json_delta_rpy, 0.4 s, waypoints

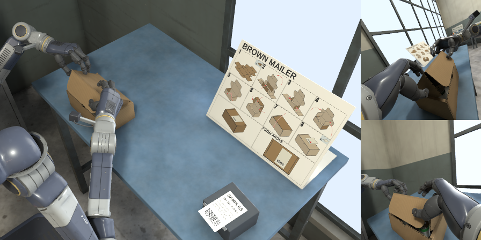R 410 19 956, 13 88 -46, 83 15 53, 45, tips 17 17 125, 24 77 126, 6 77 125, -10 40 66, -22 39 60. L 435 169 935, 12 -61 -78, -52 63 -57, 45, tips 15 -16 124, 24 -75 126, 6 -77 126, -10 -40 66, -21 -39 60. Base. Camera -9 -849 1864, 45 49 -75, 74 -67 0

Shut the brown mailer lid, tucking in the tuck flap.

{"right": {"position": {"x": -1.3, "y": 0.0, "z": -23.6}, "rotation": {"roll": 0.0, "pitch": -8.5, "yaw": 0.0}, "grip": 0.48, "thumb": {"thumb_x": -3.9, "thumb_y": -1.7, "thumb_z": -1.0}, "middle": {"middle_x": 0.3, "middle_y": -0.6, "middle_z": 0.2}, "ring": {"ring_x": 0.2, "ring_y": 0.1, "ring_z": 0.9}, "little": {"little_x": 0.3, "little_y": 0.2, "little_z": 0.1}}, "left": {"position": {"x": -12.5, "y": 0.8, "z": -7.3}, "rotation": {"roll": 6.4, "pitch": -8.9, "yaw": 0.5}, "thumb": {"thumb_x": 0.0, "thumb_y": -0.5, "thumb_z": -0.2}, "index": {"index_x": 0.0, "index_y": -1.6, "index_z": -0.3}, "ring": {"ring_x": 0.0, "ring_y": 0.0, "ring_z": 0.1}, "little": {"little_x": 0.5, "little_y": 0.0, "little_z": -0.2}}, "base": {"forward": 0.2, "left": -0.2, "turn_left": 0.0}}
